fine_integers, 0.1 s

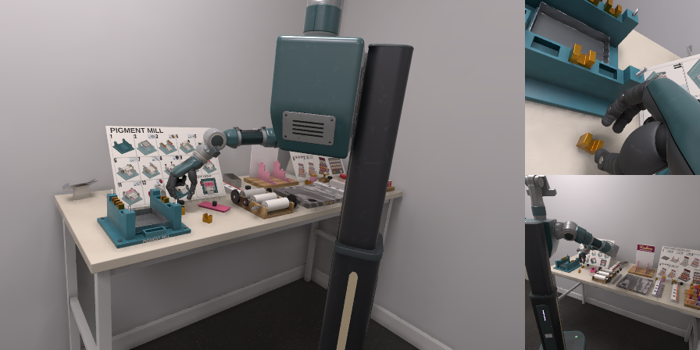R 484 -174 863, -1 0 -100, 78 63 -1, 26, tips 15 26 124, 24 67 125, 6 67 125, -10 40 66, -21 39 60. Base. Camera -88 722 1213, 30 -92 -24, -94 -33 9
48427,-17352,86320,-13447,-28255,129,2589,1472,2618,12449,2355,6692,12520,586,6723,12477,-956,4043,6568,-2104,3864,5993,0,0,0

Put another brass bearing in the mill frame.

48440,-17321,85094,-13454,-28284,126,2597,1461,2626,12450,2357,6687,12522,587,6717,12480,-958,3993,6507,-2083,3856,5997,2,-10,-1
